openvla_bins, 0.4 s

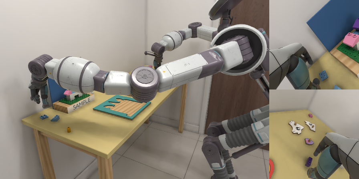R 200 -151 1600, 1 94 33, 29 -32 90, 29, tips 22 24 154, 22 92 155, 9 55 93. L -480 81 922, -4 96 29, 77 22 -60, 32, tips 24 -21 140, 24 -92 137, 8 -54 93. Base. Camera 461, -1 -94 -34

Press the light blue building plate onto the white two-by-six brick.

128 128 128 128 128 128 62 128 128 128 128 128 128 128 128 128 128 144 132 136 131 122 54 128 125 127 128 132 125 128 128 126 128 128 128
